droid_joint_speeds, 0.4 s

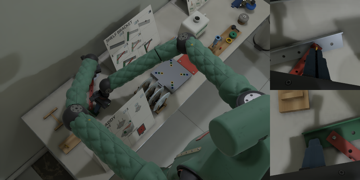R joints 67 27 -106 88 87 -40 141, 716 42 20, -5 47 -88, 99 11 0, 0. L joints 75 4 -113 56 89 -61 -146, 896 -87 39, 3 0 -100, -35 -93 -1, 2. Torso joints 895. Base. Camera 202 462 1649, 24 -38 -89, -72 -69 10

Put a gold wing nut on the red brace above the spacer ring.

[0.00, 0.00, 0.00, 0.00, 0.00, 0.00, 0.00, 1.00, 0.01, 0.00, -0.02, 0.01, 0.01, 0.02, -0.69, 0.65, -0.001, 0.000, 0.000, 0.000]
